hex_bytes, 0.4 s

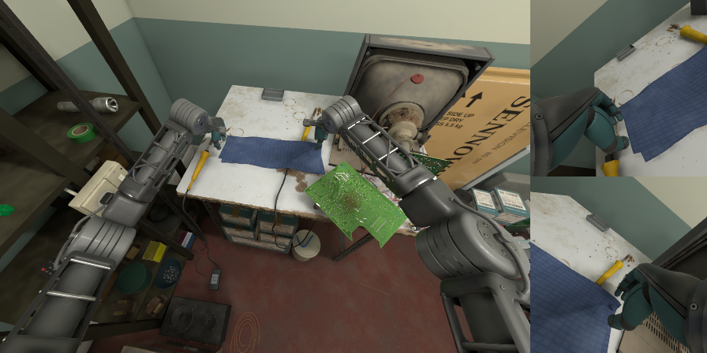R 196 503 510, 0 100 -1, 17 1 99, 37, tips 15 21 124, 21 72 125, 4 73 125, -12 73 122. L -169 510 516, 0 100 1, -14 1 -99, 32, tips 15 -24 125, 21 -70 126, 4 -70 126, -13 -71 121. Base. Head 8 55. Camera 1320, 0 82 57, 100 0 0

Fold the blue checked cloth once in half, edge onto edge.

8008008008008008009F68008008008008008008008008008008008007EF7EA89583C814800B0480080080080080F80180080080080180F7FF800800800800800
